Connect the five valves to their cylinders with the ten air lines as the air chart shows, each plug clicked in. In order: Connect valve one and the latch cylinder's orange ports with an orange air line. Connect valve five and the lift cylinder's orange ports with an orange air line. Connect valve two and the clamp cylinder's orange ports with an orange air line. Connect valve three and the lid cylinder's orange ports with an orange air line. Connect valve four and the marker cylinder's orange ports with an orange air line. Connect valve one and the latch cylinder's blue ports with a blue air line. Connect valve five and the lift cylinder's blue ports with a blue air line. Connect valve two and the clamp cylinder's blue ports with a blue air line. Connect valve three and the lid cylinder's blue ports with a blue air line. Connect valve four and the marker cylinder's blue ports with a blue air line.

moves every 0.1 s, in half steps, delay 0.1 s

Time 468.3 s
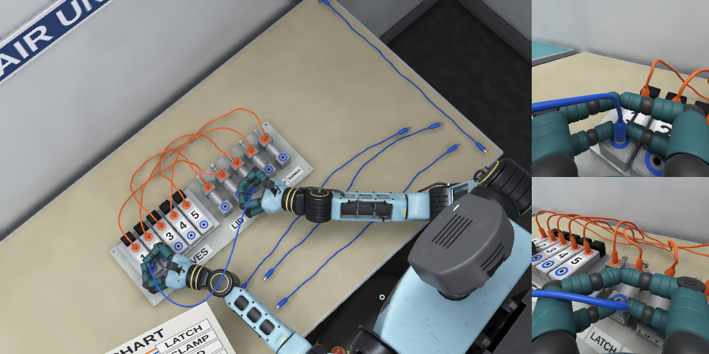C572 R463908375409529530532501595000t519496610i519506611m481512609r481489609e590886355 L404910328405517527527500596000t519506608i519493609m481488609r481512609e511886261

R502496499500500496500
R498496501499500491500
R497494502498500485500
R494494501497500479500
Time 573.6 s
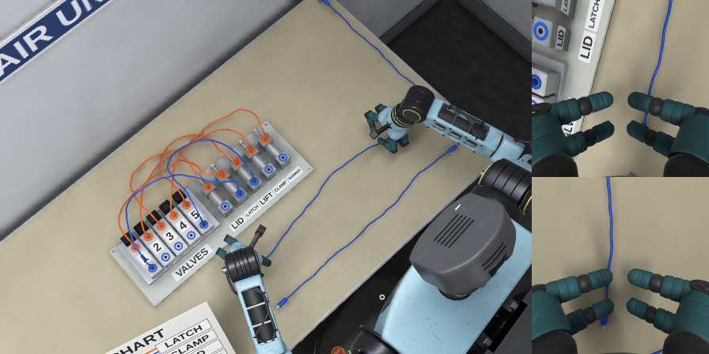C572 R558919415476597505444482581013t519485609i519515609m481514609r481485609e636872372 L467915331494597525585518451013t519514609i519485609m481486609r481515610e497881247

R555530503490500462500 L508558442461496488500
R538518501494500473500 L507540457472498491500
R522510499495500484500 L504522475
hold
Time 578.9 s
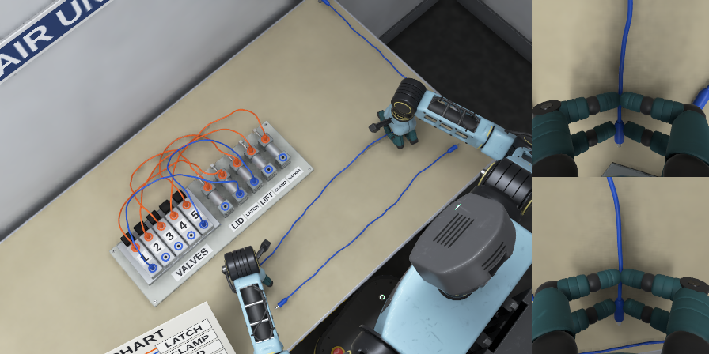C572 R567925419498600499456500590000t519494609i519507609m481510608r481487608e632872378 L469925319501600501581500441000t519506609i519493609m481488608r481511608e495880247

R498460497500500507500 L502458511515490505500
R496452493500498512500 L504450514524486509500
R494450490500496516500 L505448513533482513500
R493452488499492522500 L507448512538482515500
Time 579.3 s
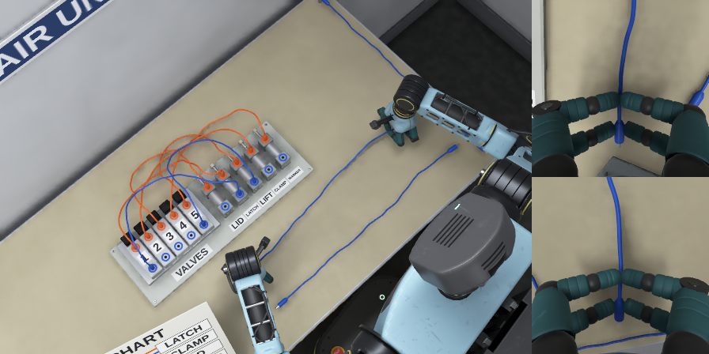C572 R566920419495600499456498590000t519494609i519507609m481510608r481487608e633871378 L469919321498600508584506445000t519506609i519493609m481488608r481511608e496880246

R492456486499490526500 L506448515542482517500
R490458487501488530500 L504446519543482519500
R488454486500490537500 L501436525541482520500
R484444488502494543500 L496426533538480522500
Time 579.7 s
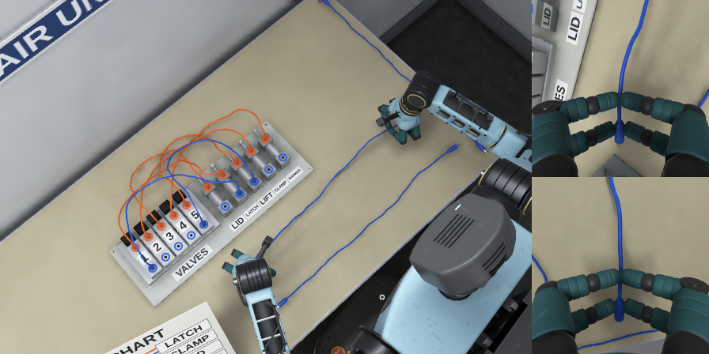C572 R564912417481598499452492587000t519494609i519507609m481510608r481487608e637871375 L470911325487595529587525458000t519506609i519493609m481488608r481511608e500881239

R477430492503502545500 L491412544534480522500
R471418498503510545500 L484406553529478523500
R457408506497518543500 L477402557526476517500
R444402511491524540500 L473404557526472508500
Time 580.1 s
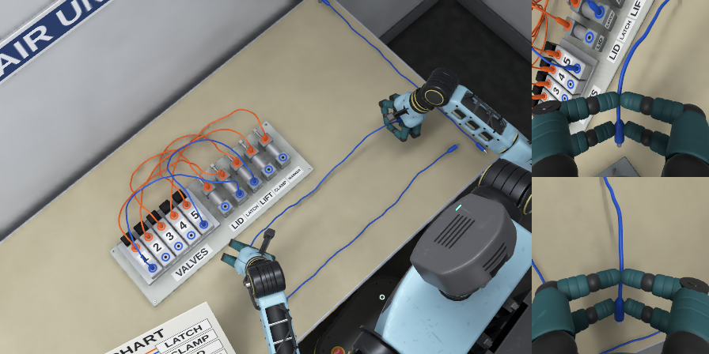C572 R561903415461592499454481587000t519494609i519507609m481510608r481487608e639872369 L469899330474586543587540472000t519506609i519493609m481488608r481511608e503882240

R429398513483528535500 L467408556527472498500
R415398512477528532500 L461412552529476490500
R403400512472528528500 L454418552534482487500
R396406511467528526500 L448422550536486486500
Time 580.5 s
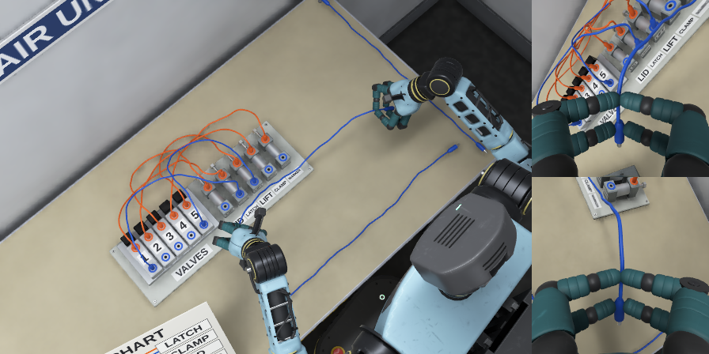C572 R549885418441581501473479594000t519494609i519507609m481510608r481487608e632875371 L463882342464578551589545494000t519506609i519493609m481488608r481511608e501883253

R390412513465526523500 L443426549537486488500
R388418514461526520500 L439428551536484491500
R383424517460524518500 L432430555536482491500
R379430519462522517500e384480546 L428432560535478489500
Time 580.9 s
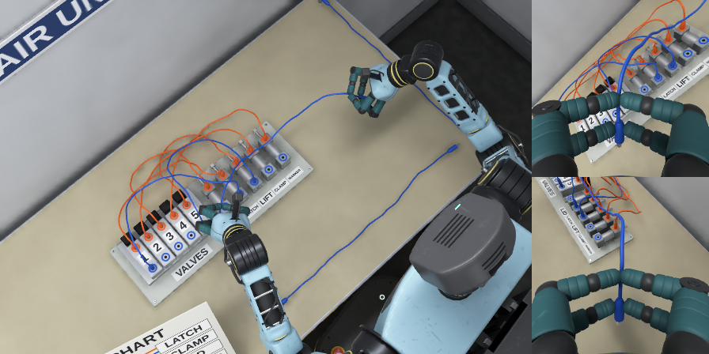C572 R531871420431572495489496599000t519494609i519507609m481510608r481487608e617875382 L454869351464569563592538510000t519506609i519493609m481488608r481511608e498881263

R375436519463518512500e379472542 L423436567531476482500
R372444518467514507500 L421440571527476475500
R377456511473510502500 L425452573520480466500
R386468506477506497500 L432464571511486459500
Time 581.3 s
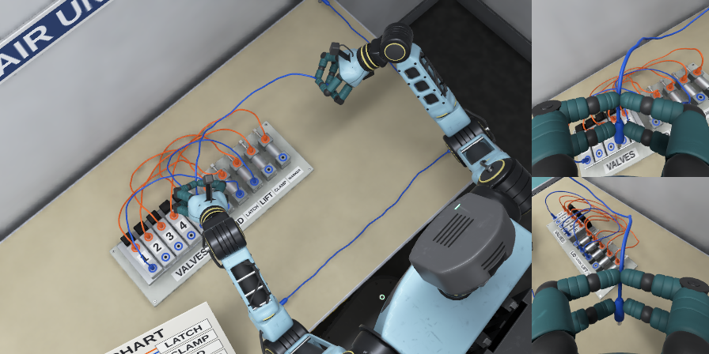C572 R511860424425565488499517599000t519494609i519507609m481510608r481487608e598870390 L441859362463561570593526527000t519506609i519493609m481488608r481511608e494876276

R401482497485502495500 L450480566506492455500
R414496487491498496500 L466496561506496455500
R422518473499494503500 L480522558515504462500
R428538463506492510500 L489542553524510473500
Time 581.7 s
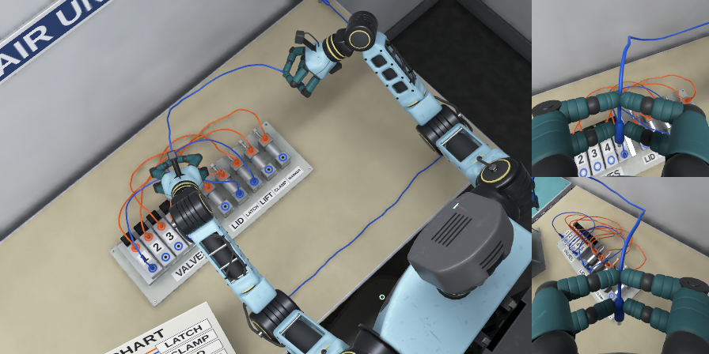C572 R493856424427565482501528596000t519494609i519507609m481510608r481487608e583863393 L432855374474566571594501534000t519506609i519493609m481488608r481511608e489864289

R441554453513492518500 L495558540532514491500
R456560451516494523500 L500562523537512509500
R472560451518498527500 L504560507539508524500
R482558453518498527500 L509554495540506533500
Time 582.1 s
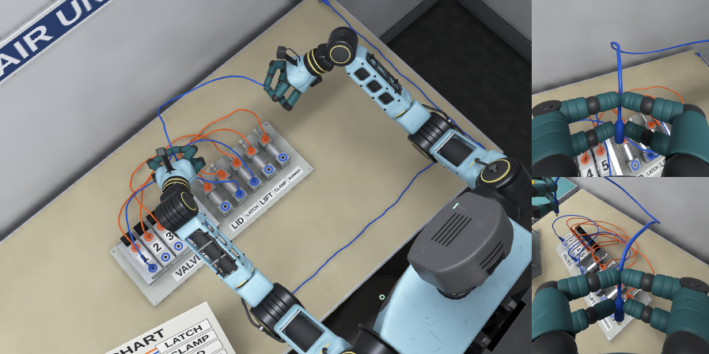C572 R483863418423561481495523597000t519494609i519507609m481510608r481487608e580866389 L430863382485557581596487526000t519506609i519493609m481488608r481511609e490864290

R487556457519500528500 L508550486535502537500
R490554459520498527500 L507548480532500539500
R492554463520498527500 L504546475528496541500m500504498
R495552464523498528500 L503544468525492543500
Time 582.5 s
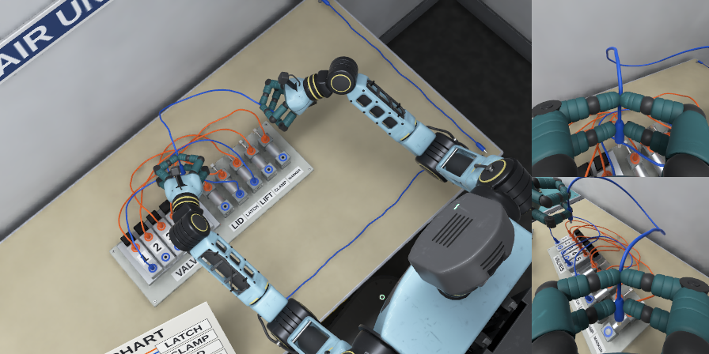C572 R480873412414550487491512599000t519494609i519507609m481510608r481487608e586875380 L431870381479535591597500522000t519506609i519493609m481488608r481511609e499874284

R496552465525498527500 L501540462523486544500
R497550467528500528500 L500538456519482545500
R497550467526502529500 L494536446516478544500
R497548467526504529500 L486536436512472541500
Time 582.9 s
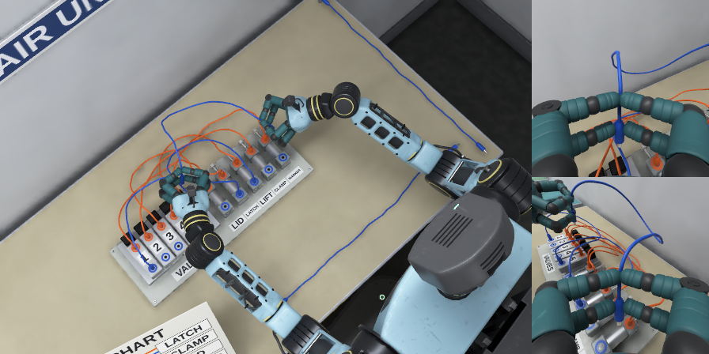C572 R478881406408537491489497599000t519494609i519507609m481510608r481487608e592881371 L431877376467517593593521529000t519506609i519493609m481488608r481511609e507881276

R498544469523510528500 L475534424511466535500
R499538470520514527500 L469532418510460529500
R498534473516522528500 L466530416511456519500
R499528475510528526500 L465530419513454511500
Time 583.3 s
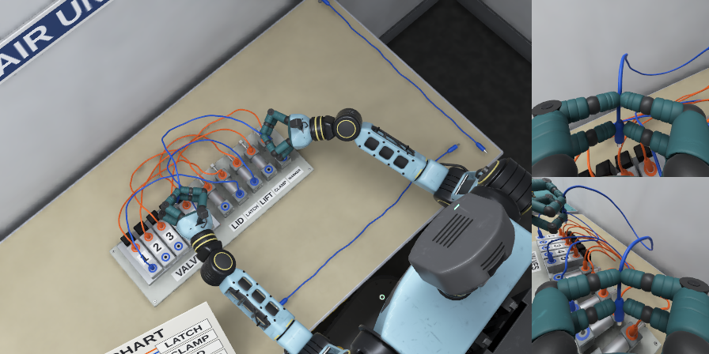C572 R477888402403523499495482598000t519494609i519507609m481510608r481487608e596885362 L427882365449502586581537546000t519506609i519493609m481488608r481511609e512885266

R500524479506534527500 L468530424516454500500
R502520480501538525500 L472532431518454492500
R503516482494542522500 L475530441521458484500
R504514484490544519500 L479530447524462477500
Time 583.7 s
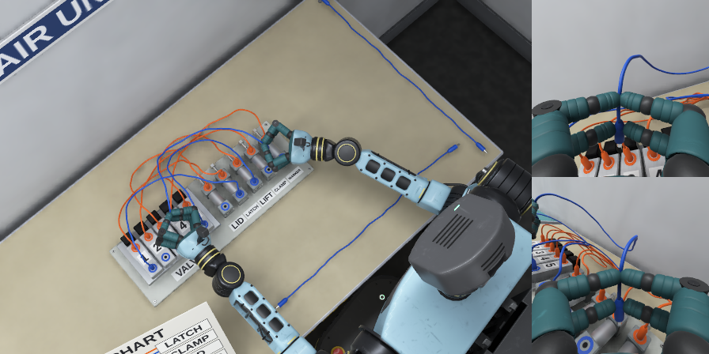C572 R477892398402507517515478596000t519494609i519507609m481510608r481487608e598888352 L421887352429494570565534568000t519506609i519493609m481488608r481511609e513887258

R506514483487544517500 L482530453524466474500
R506516483484544516500e496500470 L483534454525470472500
R507522480483542514500e497500483 L483540454525474472500
R508528477484538512500e495498491 L483544454524478474500
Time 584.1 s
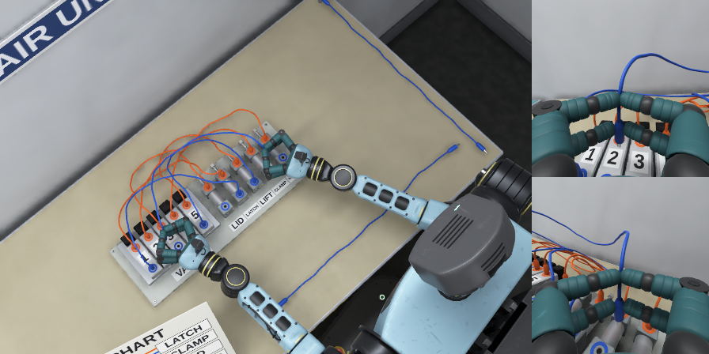C572 R478894396408500540540487591000t519494609i519507609m481510608r481487608e598888343 L417892343416496554553516583000t519506609i519493609m481488608r481511609e519887261

R510528478487528510500 L485540458517484481500
R510526481492518507500 L489532465
L493520476506496494500
hold
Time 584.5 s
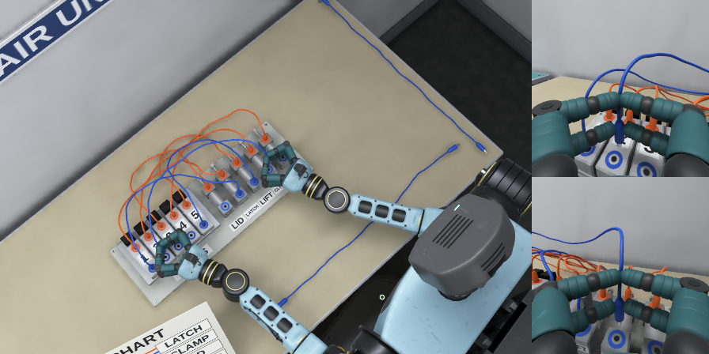C572 R479898394416498555555496584000t519494609i519507609m481510608r481487608e598888342 L414899337411501546546502589000t519506609i519493609m481488608r481511609e520887261

hold
hold
hold
hold
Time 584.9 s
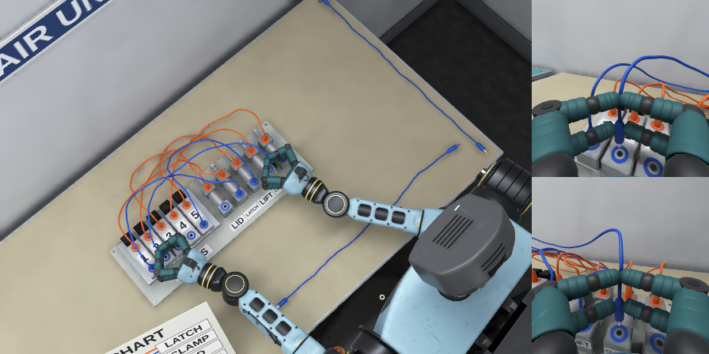C572 R479900393418498557557498582000t519494609i519507609m481510608r481487608e598888342 L413901335411502545545499589000t519506609i519493609m481488608r481511609e519887259

hold
R502500499
R503500501
hold
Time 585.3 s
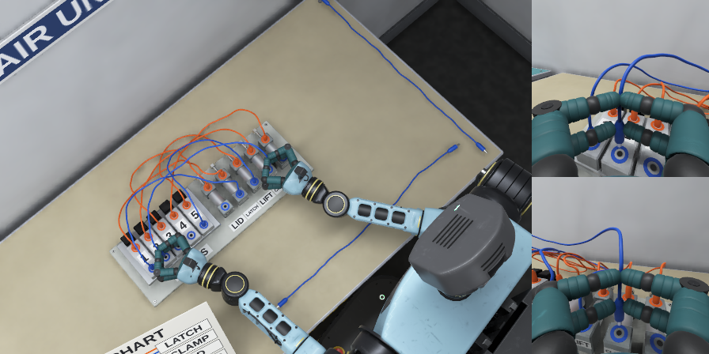C572 R479900393418498557557498582000t519494609i519507609m481510608r481487608e598888342 L413901335411502545545499589000t519506609i519493609m481488608r481511609e519887259

hold
hold
hold
hold
hold
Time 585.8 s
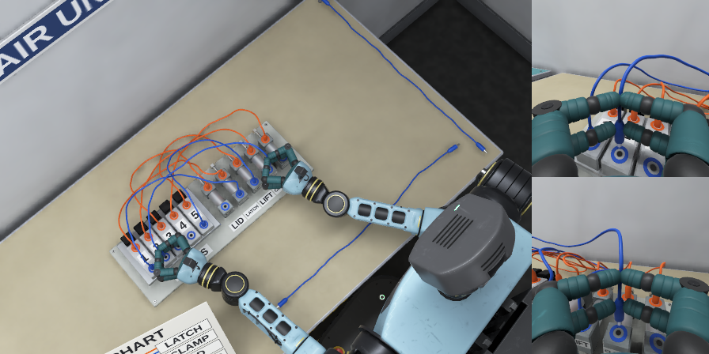C572 R479900393418498557557498582000t519494609i519507609m481510608r481487608e598888342 L413901335411502545545499589000t519506609i519493609m481488608r481511609e519887259

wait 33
R502506499498500501500 L504504500498500501500
R503512498 L504510500
R503516498 L504514500
R502516499 L502514499
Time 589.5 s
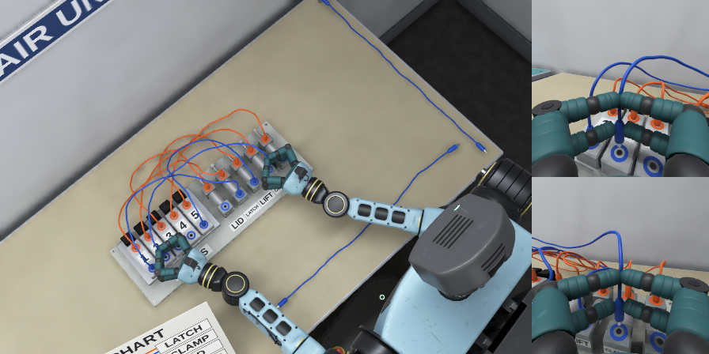C572 R479901393418498557557498582000t519494609i519507609m481510608r481487608e598888343 L414901335411502545545500589000t519506609i519493609m481488608r481511609e519887259

R502516499 L502514499
R502514499 L502514499
R502512499 L502512499
R502512499 L503510501
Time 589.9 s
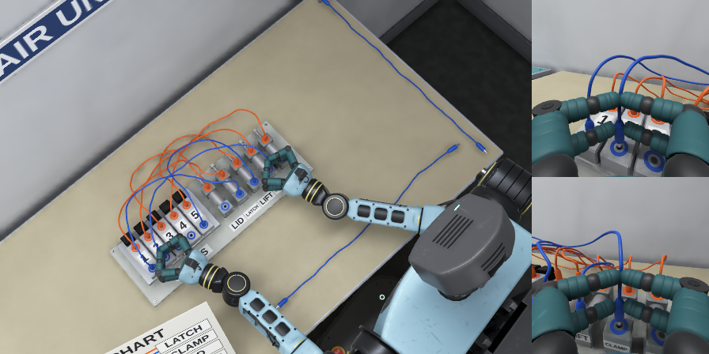C572 R479904393418498557557498582000t519494609i519507609m481510608r481487608e598888345 L414904335411502545545500589000t519506609i519493609m481488608r481511609e517887258

R502510499 L503508501
hold
R500508500
R500506500 L500504500
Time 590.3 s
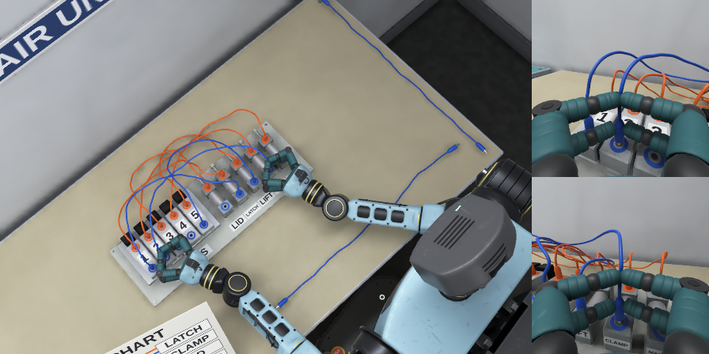C572 R479905393418498557557498582000t519494609i519507609m481510608r481487608e597888346 L414905335411501545545500589000t519506609i519493609m481488608r481511608e515887257

hold
hold
hold
L502500499
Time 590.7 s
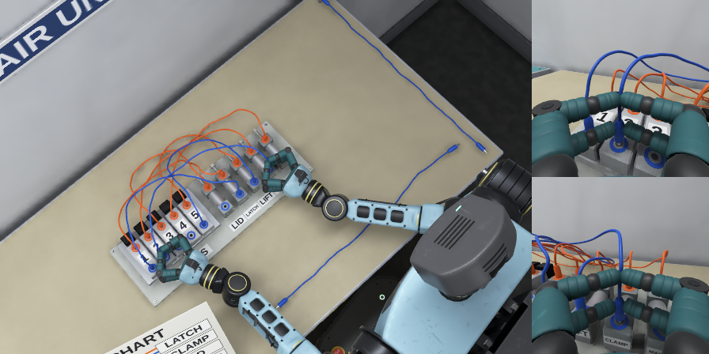C572 R479906393418498557557498582000t519494609i519507609m481510608r481488608e597888346 L414905335411502545545500589000t519506609i519493609m481488608r481510608e515887257

L502498499
L502496499
hold
L503496498
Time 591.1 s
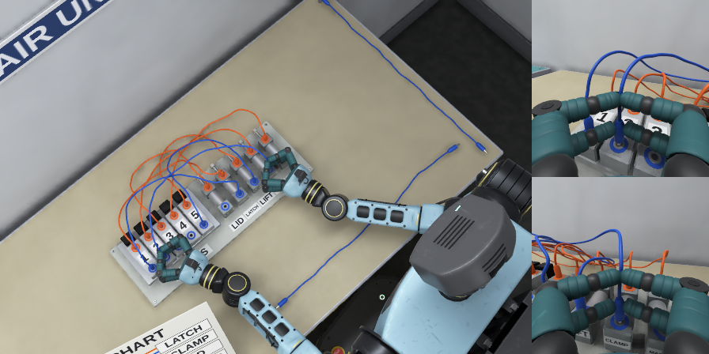C572 R479906393418498557557498582000t519494609i519507609m481510608r481488608e597888346 L414905335411502545545500589000t519506609i519493609m481488608r481510608e516887258

hold
hold
hold
hold
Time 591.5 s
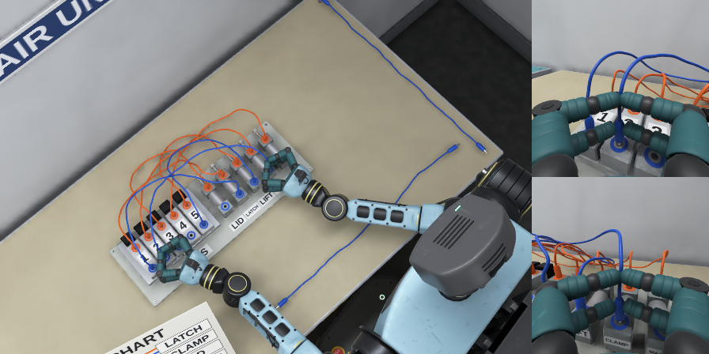C572 R479906393418498557557498582000t519494609i519507609m481510608r481488608e597888346 L414905335411502545545500589000t519506609i519493609m481488608r481510608e516887257

Rr500504498 L503498501
hold
L503500501
L503502501
L502504499
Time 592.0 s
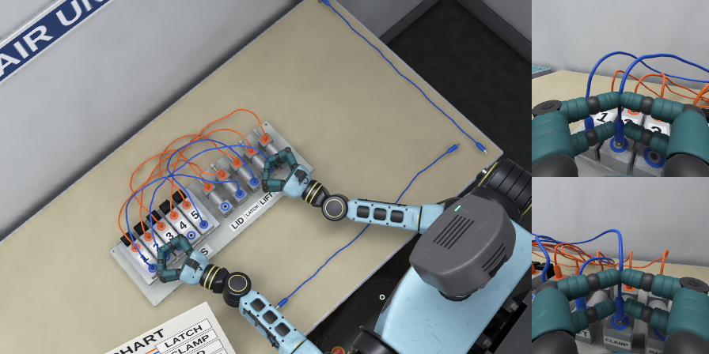C572 R479906393418498557557498582000t519494609i519507609m481510608r481488608e597888346 L414905335411502545545500589000t519506609i519493609m481488608r481510608e516887257

hold
L500504500
hold
hold
